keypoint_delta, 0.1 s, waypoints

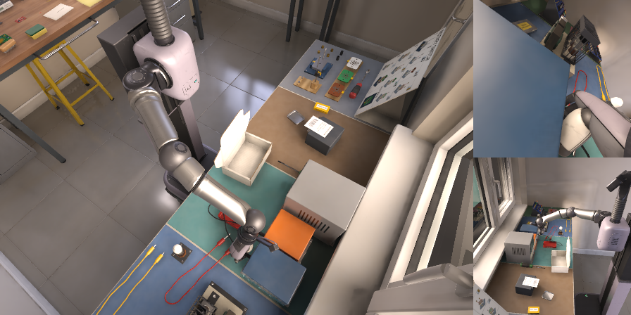R -8 959 180, 25 97 4, -79 23 -57, 0, tips 11 29 89, 16 46 91, 6 38 53, -8 36 47. Base. Camera 1003, -4 86 51, 100 4 0

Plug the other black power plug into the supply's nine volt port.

R504500496503499503497501497t507517490i504483488m500500500r500500500 B500500500
